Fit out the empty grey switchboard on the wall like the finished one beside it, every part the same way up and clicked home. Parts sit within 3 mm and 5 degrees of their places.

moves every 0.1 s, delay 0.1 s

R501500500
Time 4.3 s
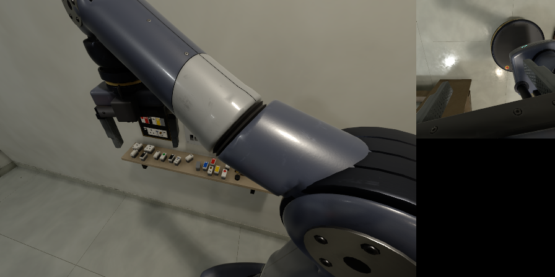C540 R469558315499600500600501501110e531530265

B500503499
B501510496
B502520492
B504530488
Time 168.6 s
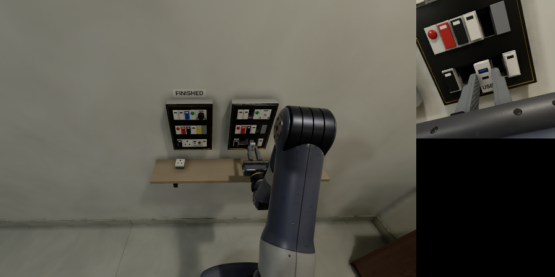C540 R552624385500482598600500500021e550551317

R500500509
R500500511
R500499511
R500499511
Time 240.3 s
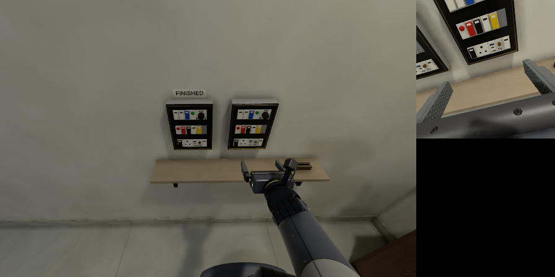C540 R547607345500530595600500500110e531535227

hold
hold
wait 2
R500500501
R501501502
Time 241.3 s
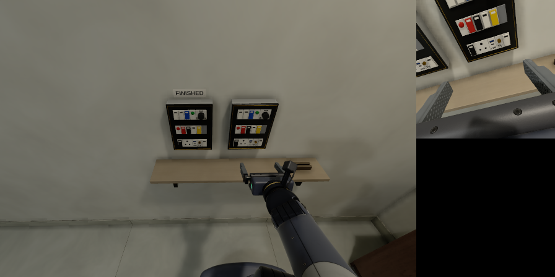C540 R547608345500531595600500500110e531535227

hold
hold
hold
hold
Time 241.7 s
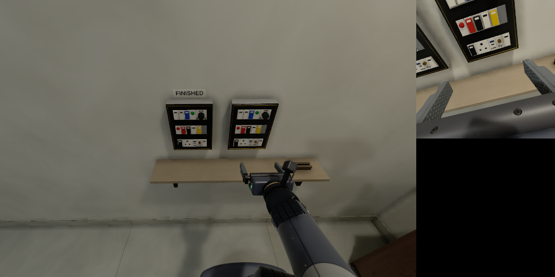C540 R547607345500531595600500500110e531535226

hold
hold
hold
hold
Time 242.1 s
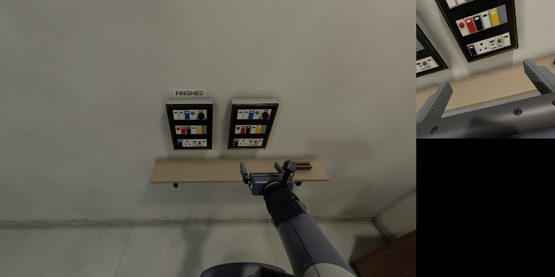C540 R547607345500531595600500500110e531535226

hold
hold
hold
hold
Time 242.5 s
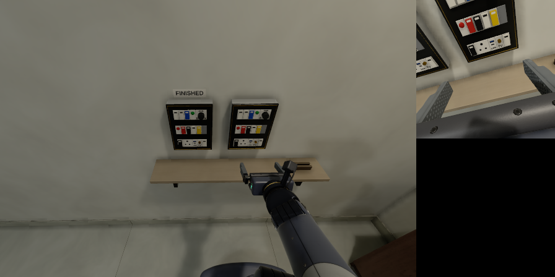C540 R547607345500531595600500500110e531535226

done
